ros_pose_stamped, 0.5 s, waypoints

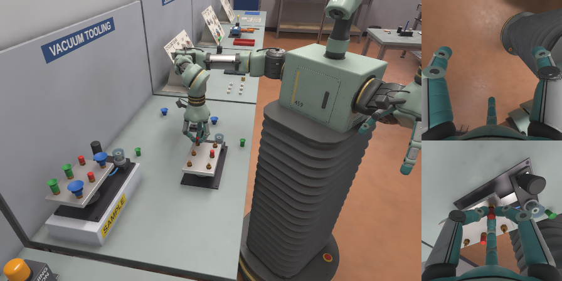R 415 -242 121, 0 0 -100, -95 32 0, 10, tips 0 -14 145, 11 6 145, -12 6 145. L 268 326 346, 0 0 -100, 0 -100 0, 142, tips 0 82 147, 71 -41 147, -71 -41 147. Base. Camera 904 443 700, -51 -64 -57, -78 62 1
right_pose: {position: {x: 0.4154, y: -0.2424, z: 0.1207}, orientation: {x: 0.585, y: -0.811, z: 0.000, w: 0.001}}
right_gripper: {position: 0.0105}
right_thumb: {thumb_x: 0.0000, thumb_y: -0.0139, thumb_z: 0.1454}
right_index: {index_x: 0.0110, index_y: 0.0063, index_z: 0.1448}
right_middle: {middle_x: -0.0116, middle_y: 0.0062, middle_z: 0.1452}
left_pose: {position: {x: 0.2679, y: 0.3258, z: 0.3456}, orientation: {x: 1.000, y: 0.000, z: -0.001, w: 0.001}}
left_gripper: {position: 0.1421}
left_thumb: {thumb_x: 0.0000, thumb_y: 0.0820, thumb_z: 0.1466}
left_index: {index_x: 0.0711, index_y: -0.0411, index_z: 0.1465}
left_middle: {middle_x: -0.0711, middle_y: -0.0410, middle_z: 0.1465}
base: {forward: 0.0000, left: 0.0000, turn_left: 0.000}

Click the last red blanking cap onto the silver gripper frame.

right_pose: {position: {x: 0.4157, y: -0.2427, z: 0.1186}, orientation: {x: 0.600, y: -0.800, z: 0.000, w: 0.002}}
right_gripper: {position: 0.0000}
right_thumb: {thumb_x: 0.0000, thumb_y: -0.0002, thumb_z: 0.1379}
right_index: {index_x: -0.0050, index_y: -0.0021, index_z: 0.1350}
right_middle: {middle_x: 0.0055, middle_y: -0.0037, middle_z: 0.1337}
left_pose: {position: {x: 0.2679, y: 0.3252, z: 0.3457}, orientation: {x: 1.000, y: 0.000, z: -0.001, w: 0.001}}
